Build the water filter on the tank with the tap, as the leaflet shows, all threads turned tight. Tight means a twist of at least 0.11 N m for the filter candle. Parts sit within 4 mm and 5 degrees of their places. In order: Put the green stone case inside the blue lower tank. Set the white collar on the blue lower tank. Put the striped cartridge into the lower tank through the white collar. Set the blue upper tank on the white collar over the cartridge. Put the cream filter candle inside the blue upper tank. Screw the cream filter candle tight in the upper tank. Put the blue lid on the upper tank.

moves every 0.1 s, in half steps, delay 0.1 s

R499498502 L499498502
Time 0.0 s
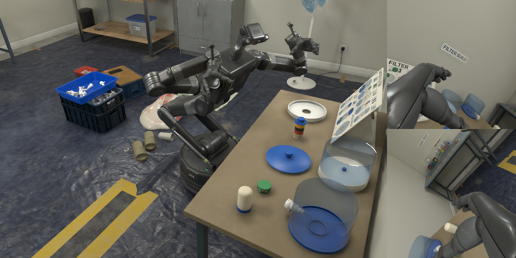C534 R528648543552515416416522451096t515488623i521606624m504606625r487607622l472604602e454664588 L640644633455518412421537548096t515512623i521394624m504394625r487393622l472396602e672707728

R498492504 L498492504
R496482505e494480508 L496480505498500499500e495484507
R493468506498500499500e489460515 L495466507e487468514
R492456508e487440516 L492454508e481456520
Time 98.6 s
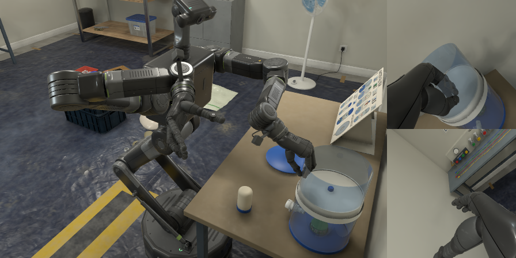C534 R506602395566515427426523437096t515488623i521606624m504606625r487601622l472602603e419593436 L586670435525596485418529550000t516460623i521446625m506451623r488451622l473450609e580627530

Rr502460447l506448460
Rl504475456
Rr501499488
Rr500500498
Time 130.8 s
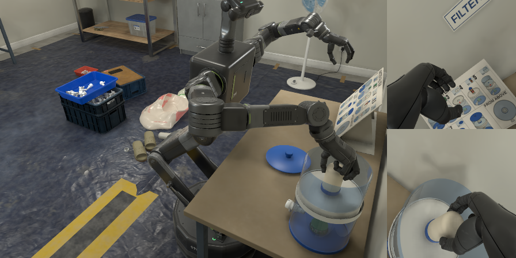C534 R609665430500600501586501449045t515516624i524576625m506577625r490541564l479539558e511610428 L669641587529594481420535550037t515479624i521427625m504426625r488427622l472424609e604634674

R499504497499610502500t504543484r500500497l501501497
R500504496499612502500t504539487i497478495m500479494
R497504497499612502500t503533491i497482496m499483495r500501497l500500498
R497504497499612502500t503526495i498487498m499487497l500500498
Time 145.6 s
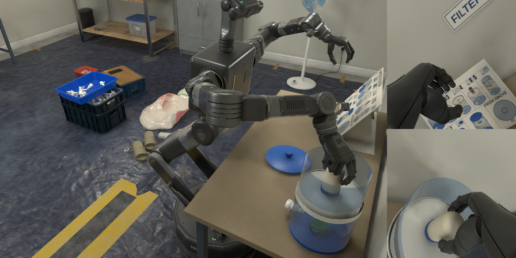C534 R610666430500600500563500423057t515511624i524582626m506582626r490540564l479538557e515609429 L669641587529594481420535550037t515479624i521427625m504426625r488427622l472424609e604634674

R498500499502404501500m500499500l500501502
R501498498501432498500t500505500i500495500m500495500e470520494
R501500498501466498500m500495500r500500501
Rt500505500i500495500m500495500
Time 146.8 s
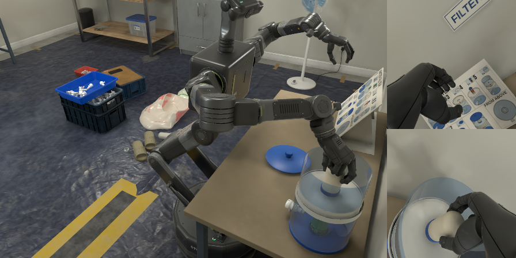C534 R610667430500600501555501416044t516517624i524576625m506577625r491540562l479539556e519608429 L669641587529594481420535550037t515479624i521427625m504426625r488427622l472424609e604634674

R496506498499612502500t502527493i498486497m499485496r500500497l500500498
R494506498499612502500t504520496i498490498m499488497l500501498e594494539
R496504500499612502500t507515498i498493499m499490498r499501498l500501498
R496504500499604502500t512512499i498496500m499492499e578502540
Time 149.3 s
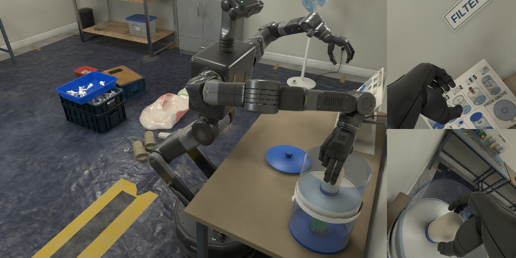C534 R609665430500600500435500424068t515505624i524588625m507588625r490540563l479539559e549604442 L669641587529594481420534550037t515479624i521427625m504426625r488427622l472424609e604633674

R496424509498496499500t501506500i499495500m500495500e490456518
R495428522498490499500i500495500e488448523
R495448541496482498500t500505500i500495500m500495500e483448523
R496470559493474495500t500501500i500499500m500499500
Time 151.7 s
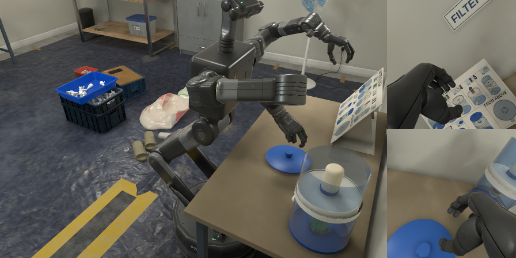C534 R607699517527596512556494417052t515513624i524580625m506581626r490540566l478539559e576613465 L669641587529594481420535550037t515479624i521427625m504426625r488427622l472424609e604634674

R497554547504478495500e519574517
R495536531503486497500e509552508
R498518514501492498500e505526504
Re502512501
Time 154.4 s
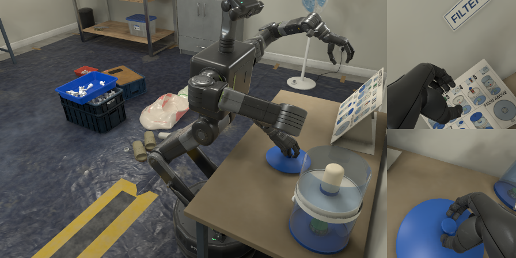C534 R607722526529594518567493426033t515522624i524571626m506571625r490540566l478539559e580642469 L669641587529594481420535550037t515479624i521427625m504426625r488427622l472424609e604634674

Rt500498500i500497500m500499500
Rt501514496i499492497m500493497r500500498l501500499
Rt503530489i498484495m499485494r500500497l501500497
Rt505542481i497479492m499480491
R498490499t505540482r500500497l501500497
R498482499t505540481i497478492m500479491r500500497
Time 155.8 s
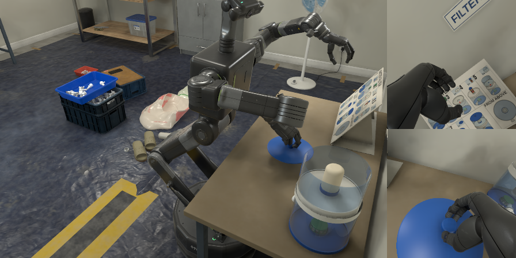C534 R607708526529594518567493426025t515526624i524566625m505567625r491541557l479540552e579632466 L669641587529594481420535550037t515479624i521427625m504426625r488427622l472424609e604634674

R500498500t503529489i497484495l500501499
Rm500485494r500501499
Rt502527490i498485495
Rr500501499
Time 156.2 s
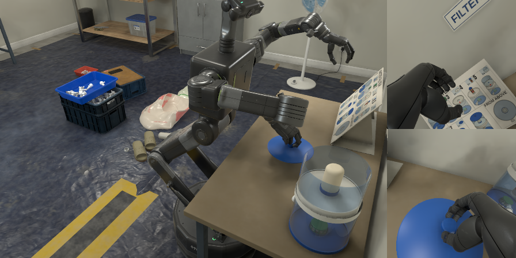C534 R607707526529594518567493426025t515526624i523566625m505567625r490542556l478542551e579632466 L669641587529594481420535550037t515479624i521427625m504426625r488427622l472424609e604634674

R499496497t502529490i498484495
R499488493500502500500t503530489i498484495
R497474486500504500500t503532488i498483494m500484493
R498452473500508500500
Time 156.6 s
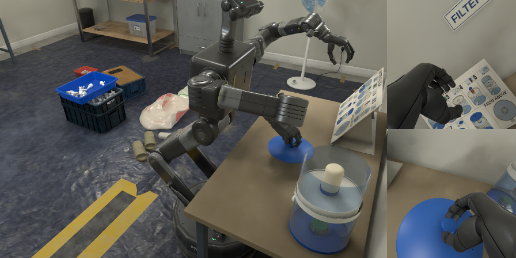C534 R607707526529594518567493426026t515526624i524566625m506567625r490543556l478542551e579631465 L669641587529594481420535550037t515479624i521427625m504426625r488427622l472424609e604634674

R500430461500510500500
R501412448500512500500
R500402444500512500500
R499398441500514500500
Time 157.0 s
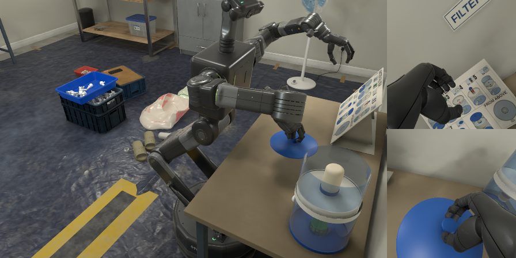C534 R607691517530594515561494421025t515526624i525566625m506567625r490543556l478542551e570618456 L669641587529594481420535550037t515479624i521427625m504426625r488427622l472424609e604634674

R499396441500514500500
R499396441500514500500
R501396442500514500500
R502396440500514500500
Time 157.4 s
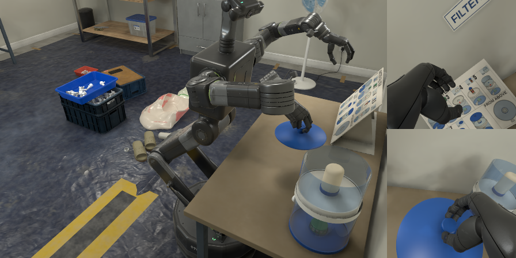C534 R607670505531594513553494415025t515526624i525566625m506567625r490543556l478542551e556605446 L669641587529594481420535550037t515479624i521427625m504426625r488427622l472424609e604634674

R502396440499514502500
R500398439499514502500
R499404436498516499500e437462484
R501422422498518499500e439476480
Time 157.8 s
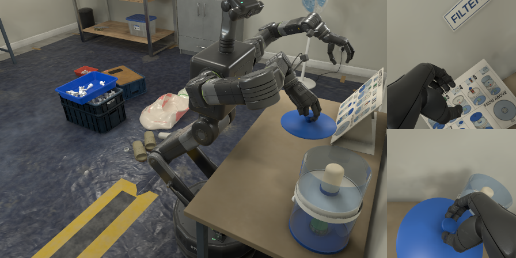C534 R608649492532594509544494410025t515526624i525566625m506567625r490543556l478542551e542597441 L669641587529594481420535550037t515479624i521427625m504426625r488427622l472424609e604634674

R502442409500522500500e442492477
R501470396500524500500e448510473
R502488385500528500500e453520473
R503496382500528500500e458522475
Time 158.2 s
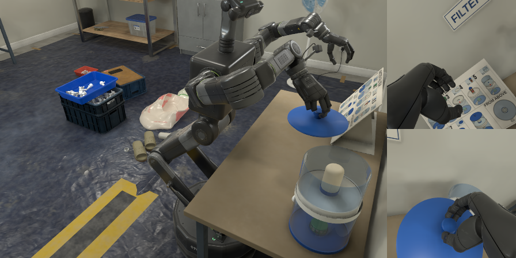C534 R608639476532594505532494405025t515526624i525566625m506567625r490543556l478542551e533596438 L669641588529594481420534550037t515479624i521427625m504426625r488427622l472424609e604634674

R502498383498528499500e463520480
R502500385498528499500
R501504387500528500500
R502510394500526500500
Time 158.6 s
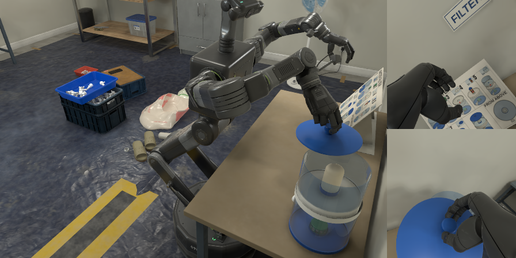C534 R609639451533595498512494401025t515526624i525566625m506567625r490543556l478542551e525601433 L669641587529594481420535550037t515479624i521427625m504426625r488427622l472424609e604633674

R501514411498522499500
R501514437498516499500
R500510461t504532488
R499504482500504500500
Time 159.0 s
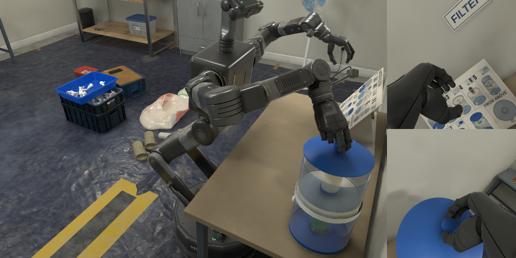C534 R609641432532595493496494400025t515526624i525566625m506567625r490543556l478542551e522605431 L669641587529594481420534550037t515479624i521427625m504426625r488427622l472424609e604634674

hold
hold
R500496500498500499500
hold
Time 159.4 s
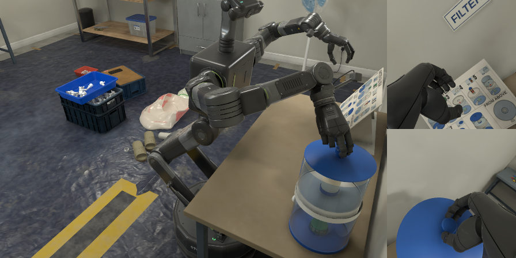C534 R609642430531595493494494400025t515526624i525566625m506567625r490543556l478542551e522606431 L669641587529594481420535550037t515479624i521427625m504426625r488427622l472424609e604633674

R498502499500500500500
R497508501
R497514501502500501500
R498516499
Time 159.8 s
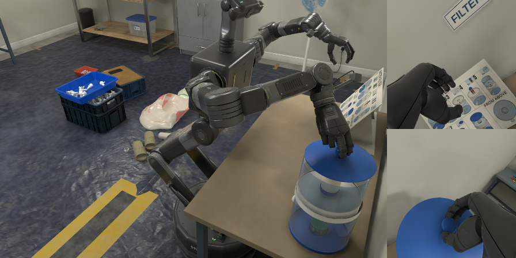C534 R609643430531595492494493400025t515526624i525566625m506567625r490543556l478542551e522606431 L669641587529594481420535550037t515479624i521427625m504426625r488427622l472424609e604633674

R498516499
R498514499500498500500
R498512499
R498510499
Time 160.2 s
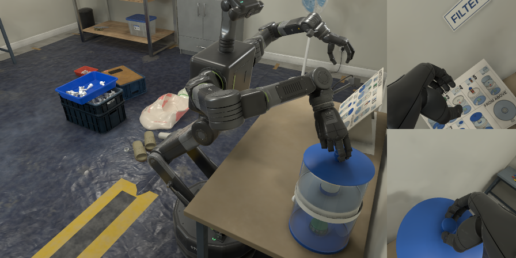C534 R609647430531595493495494400025t515526624i525566625m506567625r490543556l478542551e522608430 L669641587529594481420534550037t515479624i521427625m504426625r488427622l472424609e604633674

R498506499
Rt505533487
hold
hold
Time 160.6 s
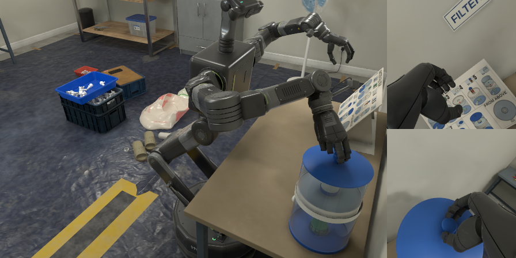C534 R609648430531595493495494400025t515526624i525566625m506567625r490543556l478542551e522608430 L669641587529594481420535550037t515479624i521427625m504426625r488427622l472424609e604633674

R498498499i496483494
hold
Ri497482494
Rt504535486m500484494
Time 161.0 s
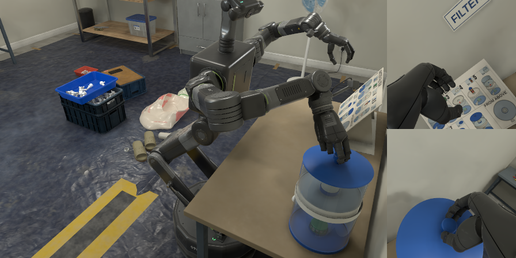C534 R609648430531595493495494400025t516526624i523566625m506566625r490543556l478542551e522608430 L669641587529594481420535550037t515479624i521427625m504426625r488427622l472424609e604633674

R497500501t503536485i498481493m500483493
hold
Rt503535486i497481494m499484494
hold
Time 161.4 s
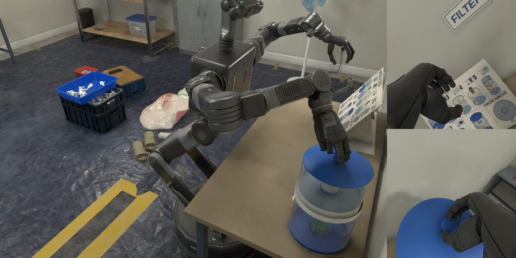C534 R609648430531595493495494400025t516526624i524566625m507567625r490543556l478542551e522608430 L669641587529594481420535550037t515479624i521427625m504426625r488427622l472424609e604633674

Rt503534487i497482494
Rt502526492i498486496m500488496
Rt501509498i500495499m500496499
Rt500499500i500501500m500501500
Ri500501500m500501500
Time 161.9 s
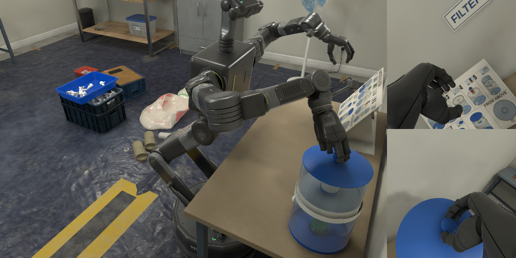C534 R609648430531595493495494400027t516524624i524566626m506567625r490543556l478542551e522608430 L669641587529594481420535550037t515479624i521427625m504426625r488427622l472424609e604633674

Rt500499500i500502500m500502500
Rt500499500i500502500m500502500
Rt500495500i500506500m500506500r500499501l500499501
Rt499496500r500497503l501498503
Rt499498500i500503500m500503500r500498506l501498505
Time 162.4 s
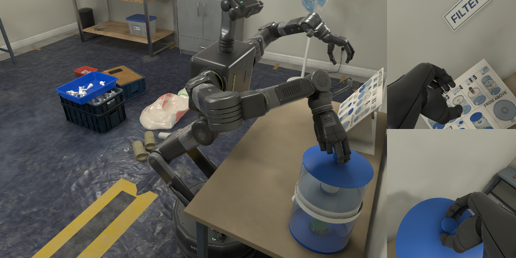C534 R609649430531595493495494400038t516519624i524573626m506573625r490541557l478540552e522608430 L669641587529594481420535550037t515479624i521427625m504426625r488427622l472424609e604634674

hold
R498496499t499498500i500502500m500502500r500500503
R498490499t500495500i500506500m500506500r500500502l500500502
R498478499t500495500m500505500r500500502
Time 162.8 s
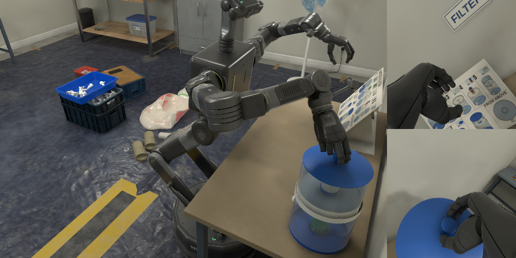C534 R609648430531595493495494400044t515517624i524576626m506576625r490540562l479539556e522608430 L669641587529594481420535550037t515479624i521427625m504426625r488427622l472424609e604634674

R493460501t500497500r500500502l500500502
R485446504r500500502l500500502
R468444514r500500502e476476505
R448452524499502502500e466478503
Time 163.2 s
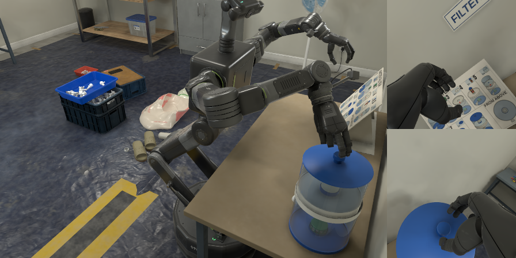C534 R607640431531595493495494400050t515514624i524579626m506579625r490540565l478539559e521606430 L669641587529594481420534550037t515479624i521427625m504426625r488427622l472424609e604633674

R427460532r500500501e452482501
R420468535500500500500e445484502
R423476532e440478507
R435480529e442470512
